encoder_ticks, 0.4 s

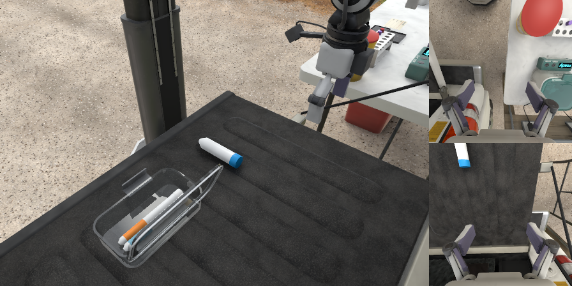R joints 118 0 68 0 -50 0, 680 -248 167, 0 0 -100, 0 100 0, 96. L joints 124 0 68 0 -56 0, 680 248 231, 0 0 -100, 0 100 0, 96. Torso joints 737. Camera 844 -769 528, -48 57 -67, 76 64 -1
3391,2048,2824,2048,1484,2048,96,3461,2048,2825,2048,1416,2048,96,737

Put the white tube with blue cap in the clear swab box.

3410,2061,2887,2039,1527,2043,85,3462,2048,2827,2048,1416,2049,96,737
